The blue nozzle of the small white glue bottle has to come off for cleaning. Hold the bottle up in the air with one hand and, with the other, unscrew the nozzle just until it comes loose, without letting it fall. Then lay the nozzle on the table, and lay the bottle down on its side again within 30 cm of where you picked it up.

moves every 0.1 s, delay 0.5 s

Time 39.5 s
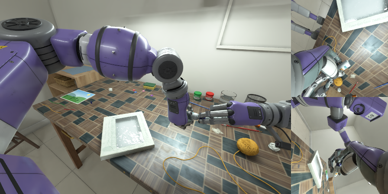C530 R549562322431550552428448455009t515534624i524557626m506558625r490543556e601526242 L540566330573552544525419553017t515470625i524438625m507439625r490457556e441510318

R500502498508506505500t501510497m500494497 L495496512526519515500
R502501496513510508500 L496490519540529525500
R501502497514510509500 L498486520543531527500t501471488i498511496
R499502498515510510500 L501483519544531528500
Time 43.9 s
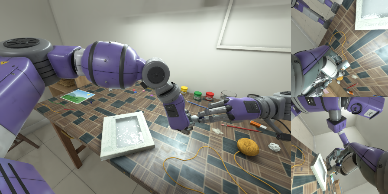C530 R549562322431560541428448455009t515534624i524557625m506558625r490543556e597524247 L540570327573552545498436577017t516470624i523438625m507439625r490457556e435519318

R501502496515511510500 L498486521544532527500
R500502497514511509500 L501482519544532527500
R500502497512509508500 L503482515538526524500
R500501499502501501500t500507498i499495498m500497499 L501494503508504505500
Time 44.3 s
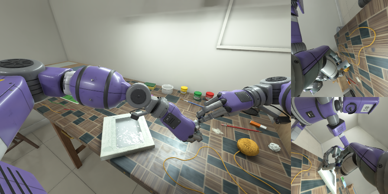C530 R549562322434571524428448455009t515534624i523557625m506559626r490543556e589524255 L541573321573551545461476589017t516470624i523438625m506439625r490457556e427527317

R499500503491493494500 L498509492476482485500
R497499505486489491500t501509497 L497515486461472476500
R498498504485489490500t501510497i499494498m500496499 L502514481458470473500
R500498503484489490500t501511497 L507509478458470473500
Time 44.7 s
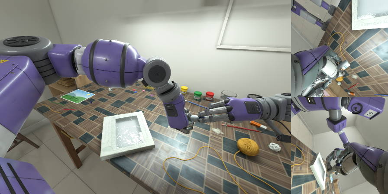C530 R549562321431554549428448455009t515534624i523557626m506558624r490543556e600524244 L540568329574551543518423561017t516470624i523437625m505439625r490457556e439514318

R499499503486490491500m500494498 L507505481464474477500
R498501501497498498500 L501500497494495495500
R500502498508507505500 L495495514527520515500e513489503
R502501496513510508500 L497489519540530525500t499472489e525476505
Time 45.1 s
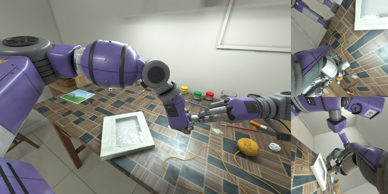C530 R549562322431559541428448454009t515533624i523557625m506558625r490543556e597524247 L540570327573552545499436577017t515470624i523437625m505439625r490457556e435518318

R500502497515510509500 L498486520542531527500e533468504
R500503497515510510500 L500482519544531527500e538465501
R500503497514510509500 L504481516541529525500e536464497
R500502498508506505500 L504486510526518517500e525477497
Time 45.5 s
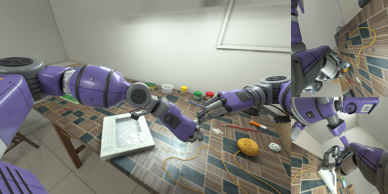C530 R549562322434571524428448455009t515534624i524557625m506559626r490543556e589524255 L541573321573551546461476589017t515470624i523438625m505439625r490457556e427526317

R500501500503502502500t501509497m500496498 Le511490498
Rt500508498i499495498m500497499 L499498502503501501500
R499500500
Rt500507498
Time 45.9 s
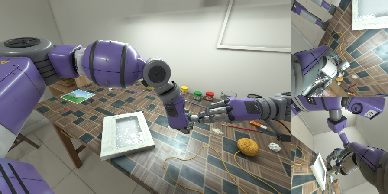C530 R549562321431554548428448455009t515534624i524557626m506558625r490543556e600525244 L540568329574551544517423561017t515470624i523437625m505439625r490457556e439515318

R500500500498499499500 L500501499497498499500
R500499502493495496500 L498508493482488489500
R499498504488491492500 L496515486466476479500
R497498505485489490500t501509497 L497516482459470474500
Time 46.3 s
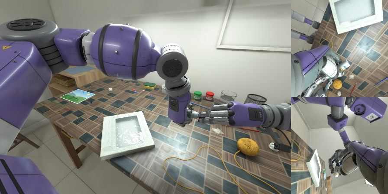C530 R550562321431546556428448455009t515533624i524557626m506558624r490543556e603527240 L541564332573552544537415538017t514470624i523438625m505439625r490457556e445509317

R498498505485489490500t501510497i499495498m500496499 L502513480458470473500
R499498504485490491500t501511497i499494498m499495498 L507510478458471473500
R498500504487491492500 L507506481464475476500
R499501502497498498500m499494497 L501500497494496495500
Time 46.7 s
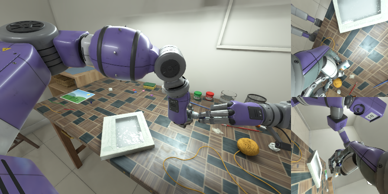C530 R549562321431550552428448455009t515533624i524557625m506558625r490543556e601526242 L540566331573552544528418550017t514470624i523438625m505439625r490457556e442511318

R500502499509506505500e516494485 L495495513526519516500
R502502496514510509500 L497490518540529525500
R500502496515511510500 L498486520544532527500
R499503497515511509500 L500482519543531527500e536466501
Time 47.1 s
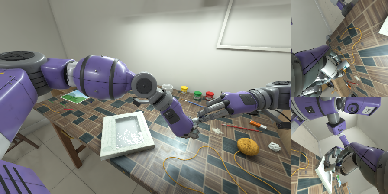C530 R549561322433569528428448455009t515534624i524557625m506559626r490543556e590524253 L541572322573551546469466589017t515470624i523438625m505439625r490457556e428525317

R500503498513510508500 L503481515538527524500e534471499
R500501500502502502500 L502494503508505505500
R499500503491493494500 L499509492477482485500
R497499506485489490500 L498515485461472475500
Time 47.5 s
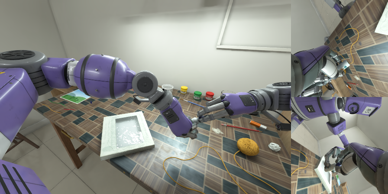C530 R549562322432566533428448454008t515534624i524557625m505558625r490543556e594523250 L540571324573551545479453586017t515470624i523438625m504439625r490457556e431521318

R498498505484489490500 L501513481459471474500
R499498503485489491500 L506509478459470474500t498472490m501516492
R498499503487490492500 L508505481464474477500
R498501501497498498500 L501500498494496495500
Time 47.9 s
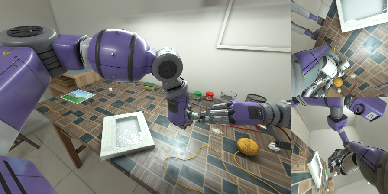C530 R549562322431550552428448455008t516534624i524557625m505558624r490543556e601525242 L540566330573552544526419552017t515470624i523438625m505439625r490457556e441512319

R499502498508506505500 L495495514526519515500
R502502496513510508500 L496489520541530525500t499471489m498515493
R501502496514511509500 L498485521544532527500
R499503497515511509500 L501482520544532528500
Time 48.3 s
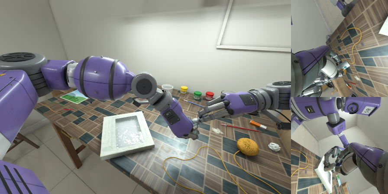C530 R549561322432568528428448454008t516534624i524557625m505558625r490543556e590523254 L541572322573551546468466589017t515470624i523438625m505439625r490457556e428526318

R499503497513509508500 L504482515537526524500t502471489i499509497m499516492e534469499
R500501500502501502500 L502494503508505505500e509494500
R499499503491493495500 L498509492477483486500e481521502
R497499505489492492500 L496513490470478481500
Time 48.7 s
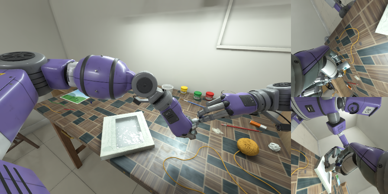C530 R549562322432563536428448455008t515534624i524557625m505558625r490543556e594523250 L540571325574551545486446583017t513471625i523439625m507439625r490457556e431522318

R498499503491494494500 L499509490477483485500
R501499500495496497500 L501504493488491492500
R501498499 Lt504471489
hold
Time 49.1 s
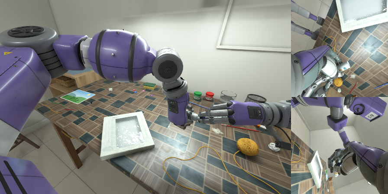C530 R549562322431550552428448455008t515534624i524557625m505558625r490543556e601526243 L540566330573552544526419552017t512470625i524439625m506438625r490457556e441513319

R501499500 L500500500
L500500500500500500500
hold
hold
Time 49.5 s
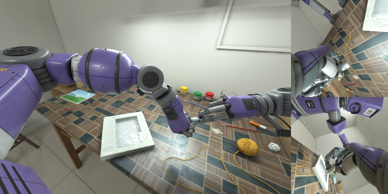C530 R550562322431561539428448454008t515534624i524557625m505558625r490543556e595524249 L540570326573551545493440579017t513470625i524439625m506438625r490457556e433521319

Rt500511497m501496499
L500501500
hold
Lt505471489i498510497
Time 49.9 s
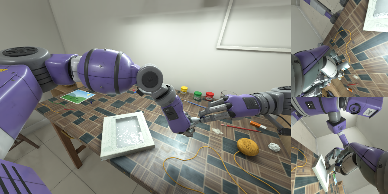C530 R550561322431562538428448454008t515534624i524557625m505558625r490543556e595524249 L540570326573551545493440580017t513470625i524439625m506438625r490457556e433521318

hold
Rt501511496m499494497
hold
R501500499
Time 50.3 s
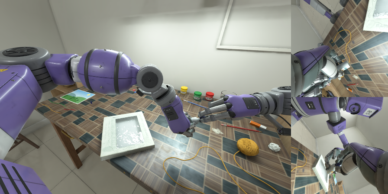C530 R550561322431562538428448454009t515534624i524557625m507559626r490543556e595524249 L540571326573551545493440580017t513470625i524439625m506438625r490457556e433521318

R502498498 L500501500
R505495497 L499501500
R508493496 L498502501
R509494497498503500500 L495503502499498500500
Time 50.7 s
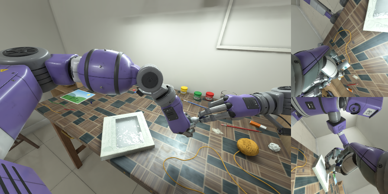C530 R550561322431562538428448454008t515534624i524557625m506559625r490543556e595524249 L540571326573551545493440580017t515470625i523438625m506439624r490457556e433521318

R507496499495507500500 L493503504497495500500
R505501503492515501500 L489503506494491500500
R502508509488523501500 L484503508490485499500
R499512513485528501500e509486482 L481503509487480499500
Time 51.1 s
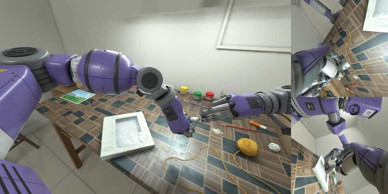C530 R552560321431562538428448454008t515534624i524557625m506558625r490543556e596523248 L539571326573551545493440580017t515470625i523438625m506439624r490457556e433522318

R497513515483531501500 L479504511485477499500
R498515516482533501500 L477505512484475499500
R498515517483533501500 L477503513485475499500
R498515517483533500500 L478503513485475499500
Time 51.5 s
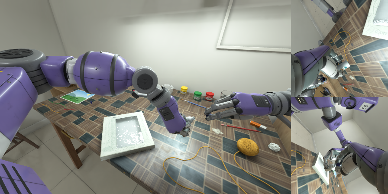C530 R554560322438565544422444472008t515534624i524557625m506558625r490543556e599520243 L535573329568554549484446582017t515470625i523438625m506439624r490457556e430522318

R498515518482533500500 L477504513484475499500
R497515518483533500500 L477504513484475499500
R497516519483533501500 L477504514484475499500
R498516520483532501500t502511497 L477504514485476499500
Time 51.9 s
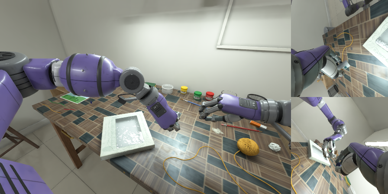C530 R554566329459577549422442525008t515534624i524557625m506558625r490543556e603514236 L525574334550565557454465581017t515470625i523438625m506439624r490457556e421523314

R498515521483533500500e479499526 L475505515485475499500
R498515521483532500500e482512527 L474505516485476499500
R498517520482533501500e481523531 L473505517484475499500
R498519520484531501500e477525532 L472505518484475499500
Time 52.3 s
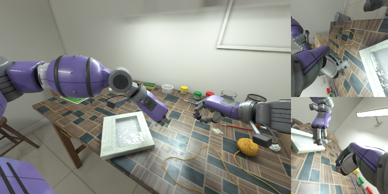C530 R554573336481589542447455572008t515534624i524557625m506558625r490543556e600510236 L514577339530578555425484564017t515470625i523438625m506439624r490457556e414524310

R498523518486527500500e473525532 L471505518485475499500
R498528513489521500500 L471505518485475499500
R499532507493514500500 L471506518485475499500
R500531503496508500500 L472505518485476499500
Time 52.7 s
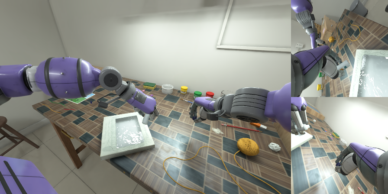C530 R554580344496597522491478597008t516534624i524557625m506558625r490543556e592510247 L502579346513590543406497534017t515470625i523438625m506439624r490457556e408526306

R500523501498503500500 L474505516486479499500
R499516500 L479504512489483499500
R500509501 L486503508493488500500t502471489i499512496m500515493
R500505500 L492501505497493500500
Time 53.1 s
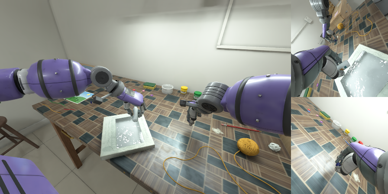C530 R554592350500600503527498596008t516534624i524557625m506558625r490543556e582520259 L489582353502597522400503495017t515470625i523438625m506439624r490457556e404528303

L498500502499498500500
R500502500500501500500
hold
hold
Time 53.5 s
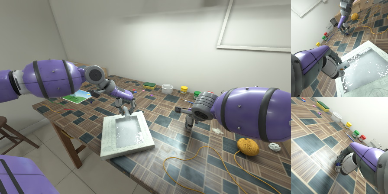C530 R554601350500600499532501595008t516534624i524557625m506558625r490543556e578527263 L478584358500600503406501466017t515470625i523438625m506439624r490457556e401530301

Rt501506498i499497499m500497499 L500500500
Rt501500500i500499500m500499500
Rt500499500i500501500m500501500
Rt500499500i500502500m500502500
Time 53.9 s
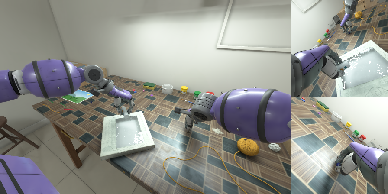C530 R554601350500600500533500595008t515534624i524557625m506558625r490543556e578527263 L477584359500600501407500462017t515470625i524439625m507439625r490457556e401530301

Rt500498500i500503500m500503500
Rt500497500i500503500m500503500
Rt500491500i500511500m500509500r500498504
Rt500490500i500513500m500510500r500497506
Rt500489501i499512500m501509500r500497507
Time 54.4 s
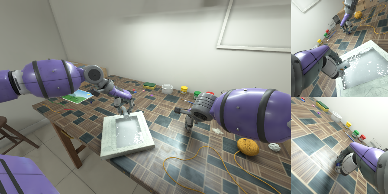C530 R554601350500600500533500594010t515532624i524557625m506559625r490543556e578527263 L477584359499600501407500462017t515470625i524439625m507439625r490457556e401530301

R500502499i499508500m501506500r500499506
R500500499t500498501i500503501m501501501r500500505 L500503500
R500495499t500504500i500499500m500499500 L500508500
R500486500t500510498i500495499m499495499r500500499 L500514500
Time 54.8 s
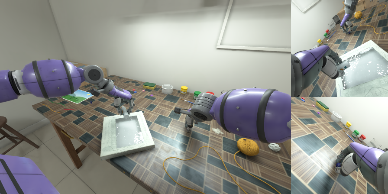C530 R554601350500600500533500594016t515531624i524561625m506563625r490543556e578527263 L477584359499600501407500462017t515470625i524439625m507439625r490457556e401530301

R500475501t501515497i500493499m499494498r500500497 L500520500t503470488
R500466500 L500520500
R500457500t499493502i500500501m500501501r500500502 L500516500
R500459500 L500510500
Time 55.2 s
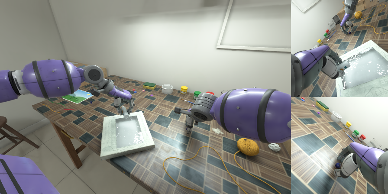C530 R554601350500600500533500594035t515523624i523573625m507572625r490540565e578527263 L477584359499600501407500462017t515470625i524439625m507439625r490457556e401530301

R500469500 L500506500
R500481500 L500504500
hold
hold
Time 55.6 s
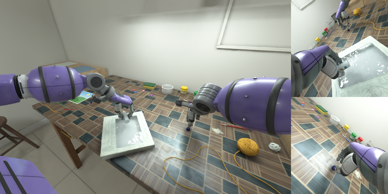C530 R554591350500600500533500594015t516536622i523567624m506566624r490540563e579521261 L477592359499600501407500462017t515470625i524438625m507439625r490457556e402531301

hold
hold
R500500500 Lt502478492i498509497m499512495
Lt501492498i499503499m500504498
